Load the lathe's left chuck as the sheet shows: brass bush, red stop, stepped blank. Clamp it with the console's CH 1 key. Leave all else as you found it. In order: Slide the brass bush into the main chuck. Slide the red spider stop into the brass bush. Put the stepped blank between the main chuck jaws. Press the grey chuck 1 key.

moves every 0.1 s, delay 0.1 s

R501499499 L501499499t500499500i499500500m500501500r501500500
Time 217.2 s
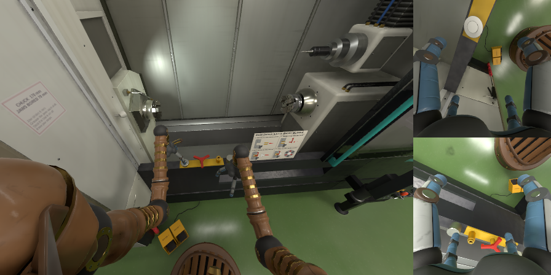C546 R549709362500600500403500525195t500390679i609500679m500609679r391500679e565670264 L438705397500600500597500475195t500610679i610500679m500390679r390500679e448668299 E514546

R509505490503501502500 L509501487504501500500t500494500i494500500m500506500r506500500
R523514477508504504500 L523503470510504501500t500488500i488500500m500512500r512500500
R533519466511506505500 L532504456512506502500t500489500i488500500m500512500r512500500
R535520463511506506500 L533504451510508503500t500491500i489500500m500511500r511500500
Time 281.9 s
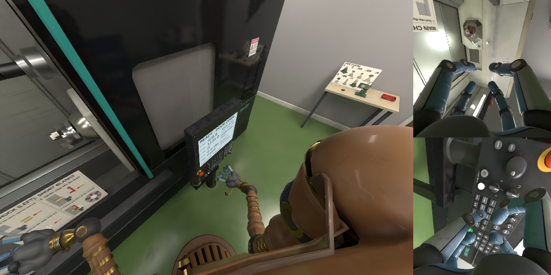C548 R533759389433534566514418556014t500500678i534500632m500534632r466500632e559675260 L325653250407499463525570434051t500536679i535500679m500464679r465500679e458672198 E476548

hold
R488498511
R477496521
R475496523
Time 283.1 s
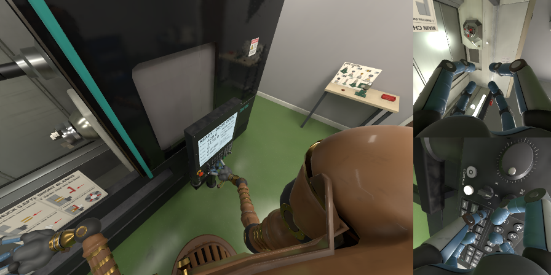C548 R519758402433534566514419556013t500501678i534500632m500534632r466500632e557675270 L325653250407499463525570434051t500536679i535500679m500464679r465500679e458672199 E476548

R497498504
R501498499t500498501
R508498493
R516499484t500498501
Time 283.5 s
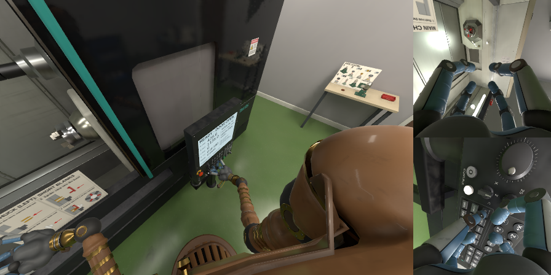C548 R519758402433534566514418556014t500501678i534500632m500534632r466500632e557675270 L325653250407499463525570434051t500536679i535500679m500464679r465500679e458673199 E476548

R523499476
R529499471t500501500
R532499469500500501500
R533500468t500501499
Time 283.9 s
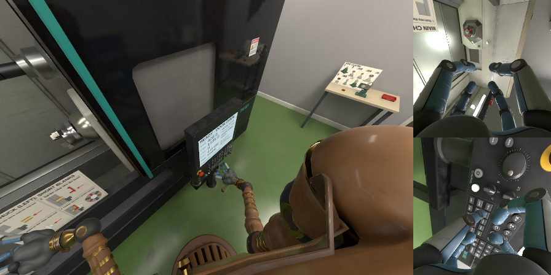C548 R529758393433534566514418556015t500499679i534500632m500534632r466500632e559675262 L325653250407499463525570434051t500536679i535500679m500464679r465500679e458672198 E476548

R530500470
R518500482
R506500494
hold
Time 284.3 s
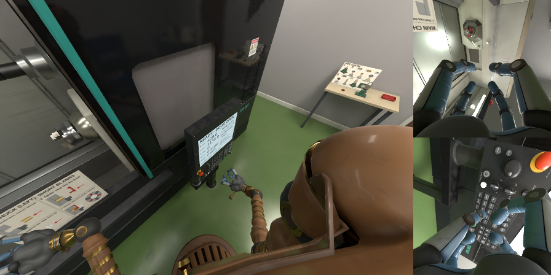C548 R540758382433534566515419556014t500500678i534500632m500534632r466500632e560674254 L325653250407499463525570434051t500536679i535500679m500464679r465500679e458673199 E476548

hold
E502500
E517498
E546495
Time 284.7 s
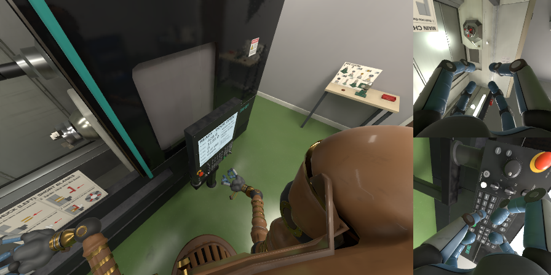C548 R541758381433534566515419556014t500500678i534500632m500534632r466500632e560674254 L325653250407499464525570434051t500536679i535500679m500464679r465500679e458673199 E476548

E580490
E609487
E625485
E626485
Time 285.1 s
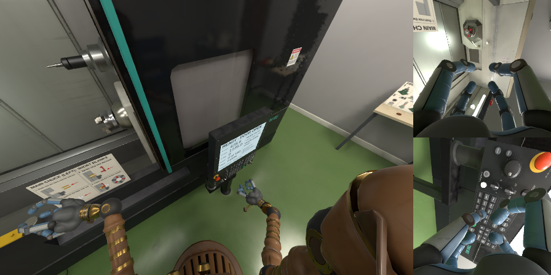C546 R581758365454534582530419550014t500500678i534500632m500534632r466500632e564675237 L337654299400499491506570429051t500536679i535500679m500464679r465500679e450673212 E492546

E611486
E581490
hold
hold
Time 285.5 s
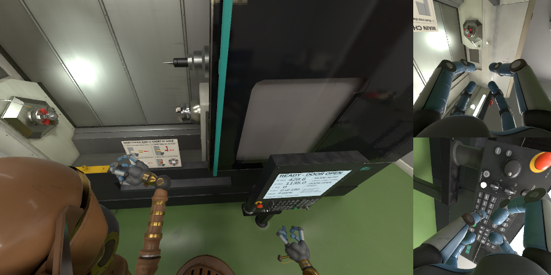C543 R634759311499534594550419530014t500500678i534500632m500534632r466500632e559676207 L389655370408499540471570435051t500536679i535500679m500464679r465500679e447674240 E521542

hold
hold
hold
hold
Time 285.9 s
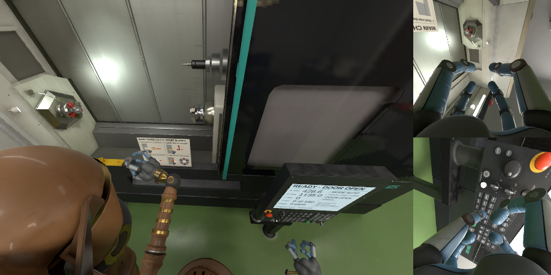C542 R640760302505534594552419526014t500500678i534500632m500534632r466500632e557676203 L398655377411499546467570437051t500536679i535500679m500464679r465500679e447674243 E525542

hold
hold
hold
hold
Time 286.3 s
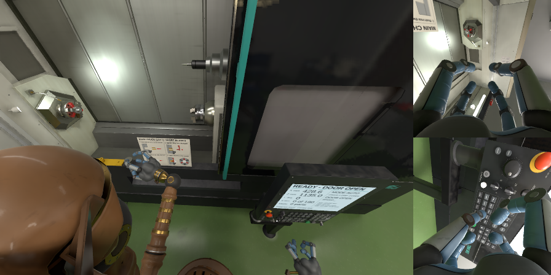C542 R640760301505534594552419526014t500500678i534500632m500534632r466500632e557676203 L399655377411499546467570437051t500536679i535500679m500464679r465500679e447674243 E525542

hold
hold
hold
hold
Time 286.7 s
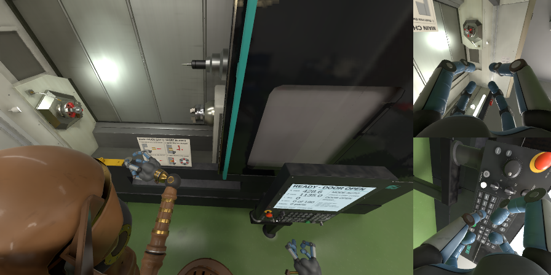C542 R640760301505534594552419526014t500500678i534500632m500534632r466500632e557676203 L399655377411499546467570437051t500536679i535500679m500464679r465500679e447674243 E525542

done
